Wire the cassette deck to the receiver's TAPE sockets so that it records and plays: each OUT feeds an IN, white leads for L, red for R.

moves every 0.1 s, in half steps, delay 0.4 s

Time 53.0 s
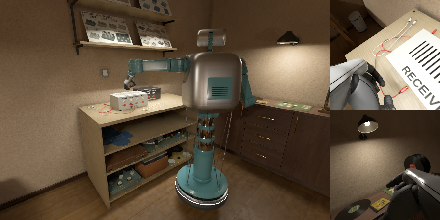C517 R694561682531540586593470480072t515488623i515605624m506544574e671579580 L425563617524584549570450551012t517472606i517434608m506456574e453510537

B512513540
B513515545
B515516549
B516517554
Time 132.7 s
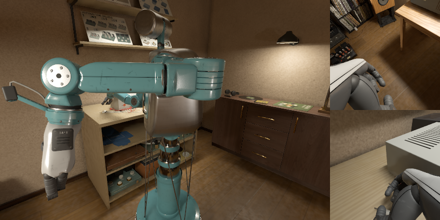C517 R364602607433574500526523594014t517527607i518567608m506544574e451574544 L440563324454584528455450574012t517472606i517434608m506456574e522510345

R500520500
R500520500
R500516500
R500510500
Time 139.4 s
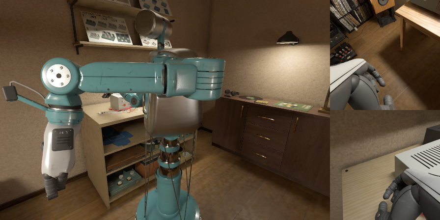C517 R366584600434573485504524597002t518534607i518559608m506543573e451574544 L440563324454584528455450574012t517472606i517434608m506456574e522510346

R496564496e481484477
R500550498e487488487
R500534500e490490494
R502526502e492494496
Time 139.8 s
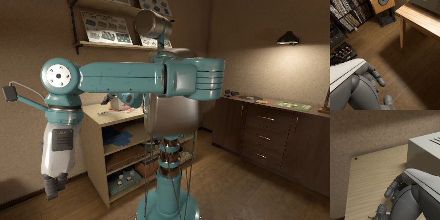C517 R362599597435572474489525596011t518528607i517565608m506543574e445570532 L440563324454584528455450574012t517472606i517434608m506456574e522510345

R500522500e492494498
R500520500e492494498
R500516498e494494498
R500510498e496498500
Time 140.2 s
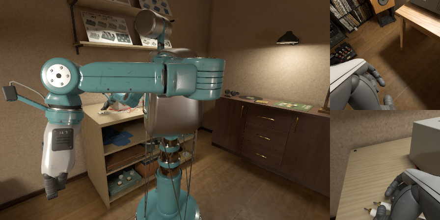C517 R362610597436572474487524596013t518527606i517567608m506543574e442567529 L440563324454584528455450574012t517472606i517434608m506456574e522510345

hold
hold
Rt500503500i500497500
R500504500t500505500i501495500
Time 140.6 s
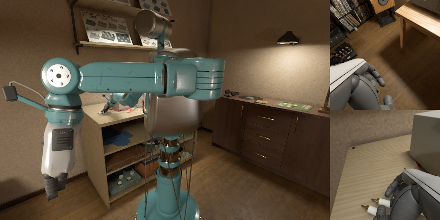C517 R362614597436572474488524596013t518527606i517566608m506543574e441566528 L440563324454584528455450574012t517472606i517434608m506456574e522510345

R500504500498500500500
Ri501495500
Rt500502500i500495500
Ri500495500
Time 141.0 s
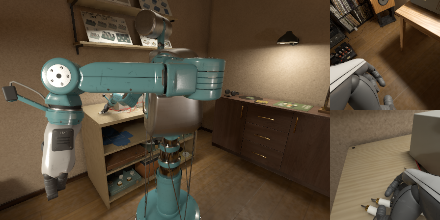C517 R362614597436572474488523596012t518528606i517566608m506543574e440566528 L440563324454584528455450574012t517472606i517434608m506456574e522510345

Rt500502500i500495500
Rt500503500i501495500
Rt500501500i500499500
Rt500505497i501494496m500500499
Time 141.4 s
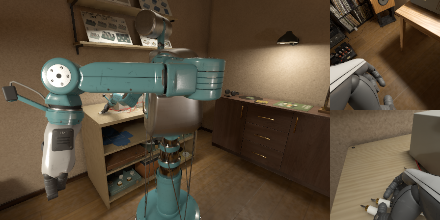C517 R362614597436572474488524596004t518532606i518560608m506543574e440566528 L440563324454584528455450574012t517472606i517434608m506456574e522510345

Rt501512493i502489492m500500497
Rt502516490i503485489
Ri503486490m500500497
Rt502518490i503484490m500500497
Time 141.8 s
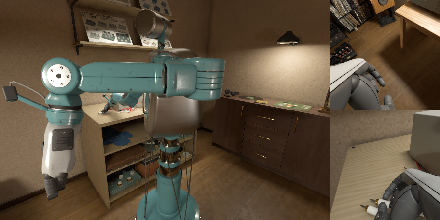C517 R362614597436572474488524596002t518533607i519557609m506543574e440566528 L440563324454584528455450574012t517472606i517434608m506456574e522510345

Rt502517490m500500497
R500504500m500500497
hold
Rt502516490i502486491m500500497
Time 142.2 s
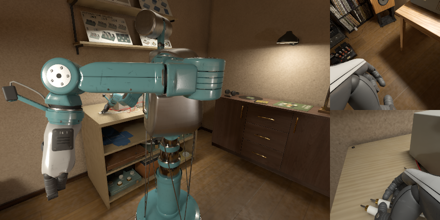C517 R362615597436572474488524596001t518534607i519556608m506543571e440566528 L440563324454584528455450574012t517472606i517434608m506456574e522510345

R500504498t502518489i502485490m500500497
hold
Rm500500497
Rm500501498
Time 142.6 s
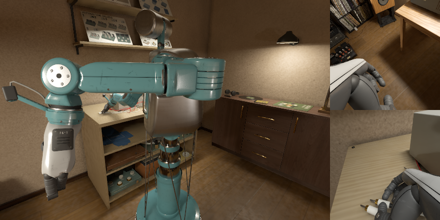C517 R362615597436572474488524596001t518534607i520556608m506543568e440566528 L440563323454584528455450574012t517472606i517434608m506456574e522510345

hold
R500504500
R498502508500502500500
R497498516500504500500
R495498526500510500500e499502520
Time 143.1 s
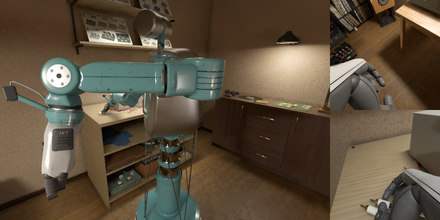C517 R362615597435572474488524596002t518534607i519556608m506544563e441566528 L440563324454584528455450574012t517472606i517434608m506456574e522510345

R493498530500514500500t502516491i502487492m500501499e503506524
R495500530500514500500t501511493i501490494e503504524
R495500530500514500500t502509495i501493496e501502524
R493500528500514500500t501509495e499500522
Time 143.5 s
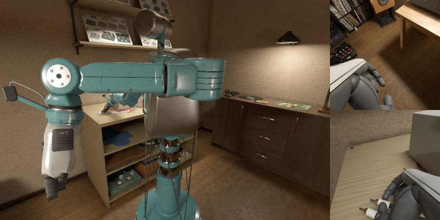C517 R362615599435572475490524596002t518534607i519556608m506544563e440566529 L440563323454584528455450574012t517472606i517434608m506456574e522510345

R495500524500512500500t501506496i501495497e497498516
R497498512500508500500t500502499i500498499e498498508
Rt499499500i499500500e500498502
R500500500t499498500i500501500
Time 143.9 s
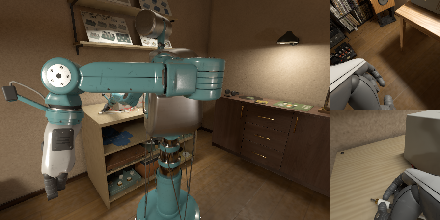C517 R360615605433572482500524597002t518533607i519556608m506545562e440566535 L440563324454584528455450574012t517472606i517434608m506456574e522510346

Rt500497501i500502500
Rt500497500i500504500m500500501
Rt500493500i499510500m500499505
Rt499495499i499509499m500498507
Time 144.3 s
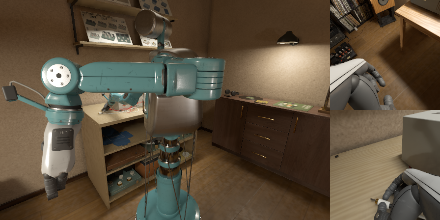C517 R360614608432572485505524597003t518533607i518556609m506545562e440566537 L440563324454584528455450574012t517472606i517434608m506456574e522510345

Rt499497499i499507499m500498507
Ri499504499m500499507
R500498500t500501500i499503500m500500505
R500486500e504506500
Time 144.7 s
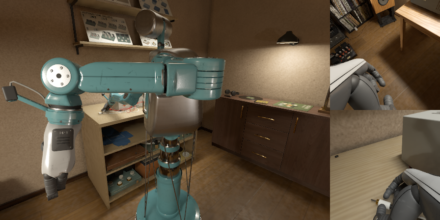C517 R360614608432572485505524597013t518526607i518564608m506544567e440566537 L440563324454584528455450574012t517472606i517434608m506456574e522510345

R504470500502500500500e512512501
R516460501510500498500i500499500e524520493
R526458499516500499500e537526488
R538464498524498499500e553536486
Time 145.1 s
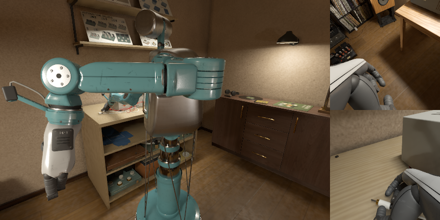C517 R360614608432572485505524597014t517526606i517568607m506543573e440566537 L440563324454584528455450574012t517472606i517434608m506456574e522510345

R544468496528498499500e562540491
R536476496524500499500e554532495
R524484497516500499500e536520498
R512492501
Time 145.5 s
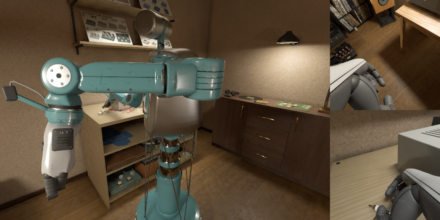C517 R364606608433574492505516599014t517527607i517568607m506543574e445570535 L440563324454584528455450574012t517472606i517434608m506456574e522510345

R504498500
hold
hold
R484512499500502502500e498498510
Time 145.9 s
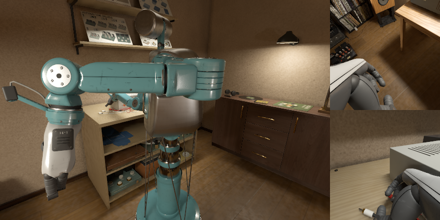C517 R371601608434575503505500600014t517527607i517568607m506543574e456577534 L440563324454584528455450574012t517472606i517434608m506456574e522511345

R470524499500504502500e495498522
R458536498500506500500e489494530
R454540498502506500500e479488525
R464536498
R480530499500502500500
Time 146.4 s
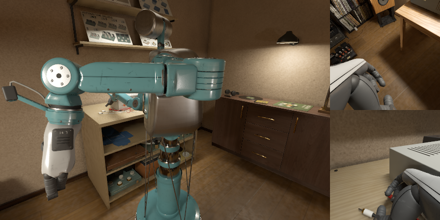C517 R370602608433574503505500600014t517527607i517568607m506543574e456577535 L440563324454584528455450574012t517472606i517434608m506456574e522510346

R492524500
R496522500
R498520500
R500518500
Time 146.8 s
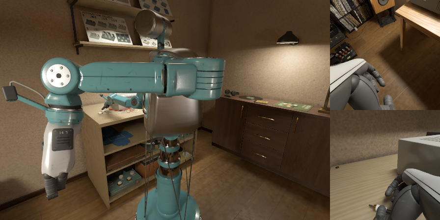C517 R361610608433574506508500600014t517527607i517568607m506543574e452575540 L440563324454584528455450574012t517472606i517434608m506456574e522510345

hold
R500504500m500500501
Rt500502500i500498500
Rt500504500i500495501
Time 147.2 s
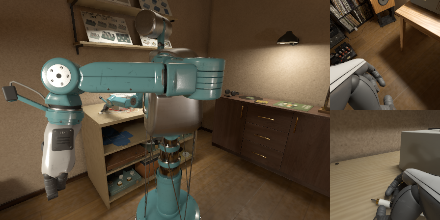C517 R360615607433574506509500600014t517527607i517568607m506543574e451574540 L440563324454584528455450574012t517472606i517434608m506456574e522510345

Rt500504500
Rt500504500i500495500
Ri501494500
Ri501494500
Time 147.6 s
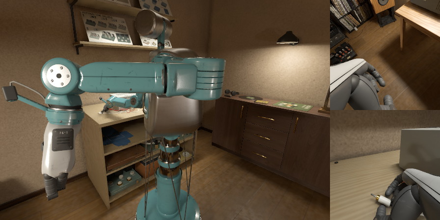C517 R360616608433574506509500600013t517527607i517567607m506543573e451574541 L440563324454584528455450574012t517472606i517434608m506456574e522510345

Rt500502500i501495500
Rt500502500i500494500
Rt500499499i500498499
Rt501505497i501494496m500500499
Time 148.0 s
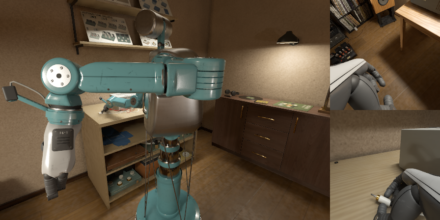C517 R360616608433574506509500600005t517532607i518560608m506543573e451574541 L440563324454584528455450574012t517472606i517434608m506456574e522510345

R500504500t502511494i503489492m500500497
Rt502516491i503486490
Rt501513493i501488492m500500497
Rt501512495i499488494m500500497
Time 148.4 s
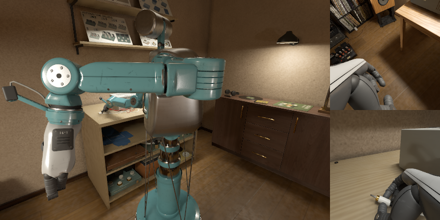C517 R360616608433574506509500600003t517532607i518557609m506543574e451574541 L440563324454584528455450574012t517472606i517434608m506456574e522510345

Rt501510496i500489495m500500497
R500500500m500500497
Rt501506497i501492496m500500497
Rm500500497
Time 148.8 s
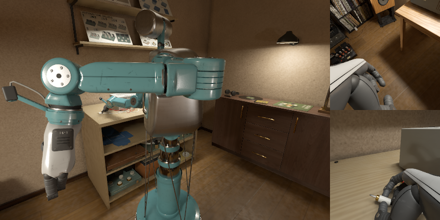C517 R360616607433574506509500600000t518534605i521556607m506543570e451574541 L440563324454584528455450574012t517472606i517434608m506456574e522510345

Rm500500497
R500498500m500501498
R500486500
R500472500
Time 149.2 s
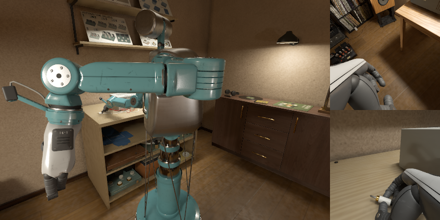C517 R360616608433574506509500600000t517534606i518556608m506543567e451574541 L440563324454584528455450574012t517472606i517434608m506456574e522510345

R500462500
R502458500
R504448500
R508434500
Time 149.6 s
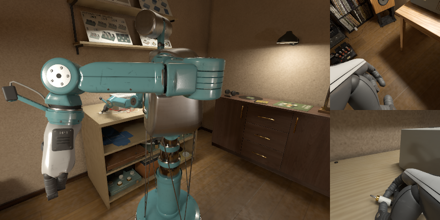C517 R360615607433574506509500600001t517534606i518556608m506544564e451574541 L440563324454584528455450574012t517472606i517434608m506456574e522510345

R514416499
R516400499e489494487
R518392499i502491495m500501499
R520390499500502500500t501508496i502490494
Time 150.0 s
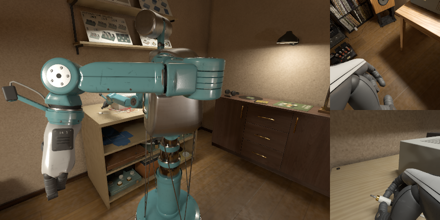C517 R361604607433574506509500600001t517534606i518556608m506544564e451574539 L440563324454584528455450574012t517472606i517434608m506456574e522510345

R530394501498506500500t502510495i503488492
R544402504494512500500t502512494i503487491
R562426507490522500500t502513493i503486490
R576452510486532497500t502515492i503485490e492494506
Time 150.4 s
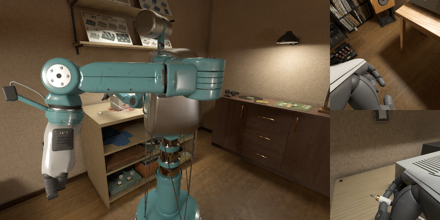C517 R364582607433574506509500600001t517534606i518556608m506545563e448573537 L440563324454584528455450574012t517472606i517434608m506456574e522510345

R582474512482536497500e498498508
R583486516482536497500t502514493
R581494514482536497500
R580496512484538497500
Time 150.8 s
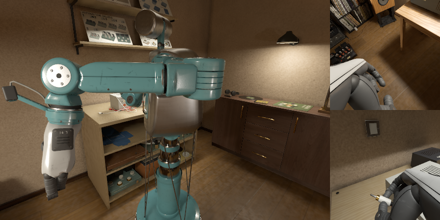C517 R373565608434574509518504598001t518535606i519556608m506545563e445570537 L440563324454584528455450574012t517472606i517434608m506456574e522510346

R579494514484538497500
R581494514482538497500e480484499
R581494514482536497500e476482501
R579494514482536497500
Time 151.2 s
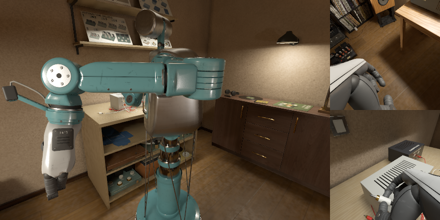C517 R393561611439577517545516588001t517535605i520556608m506545563e444569537 L440563324454584528455450574012t517472606i517434608m506456574e522510345

R579494514484536497500
R575492514486536497500e479480515
R560496511488528497500e472474503
R540496508490520498500e472472497
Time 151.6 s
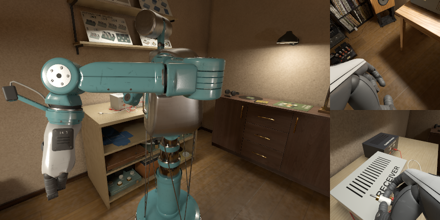C517 R410560613445580523566526570001t517535605i520556608m506545563e440566538 L440563324454584528455450574012t517472606i517434608m506456574e522511345

R520498503e484482495
Rt502512494i502486491
Rt502508496i501490494m500500499
R500500500500500498500t502505498i501492496
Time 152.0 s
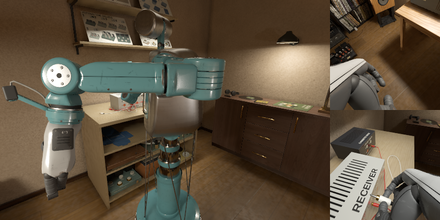C517 R424559616450583527580531552001t517535605i520556608m506545563e436563539 L440563324454584528455450574012t517472606i517434608m506456574e522511346

hold
hold
Rm500500501
hold
